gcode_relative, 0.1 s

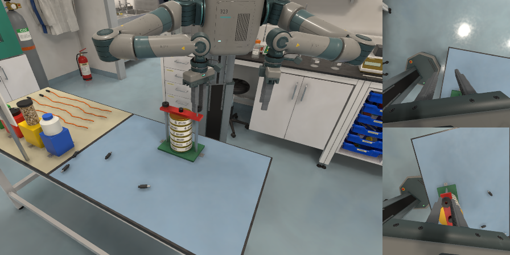R 450 -228 254, 0 0 -100, 56 -83 -1, 27. L 472 52 269, 0 0 -100, 95 -30 0, 56. Base. Camera 1236 -387 712, -81 14 -57, 15 99 2

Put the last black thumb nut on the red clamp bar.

T1 G91 G1 X-0.2 Y-0.8 Z-2.1 A0.0 B0.0 C0.0 S0.2
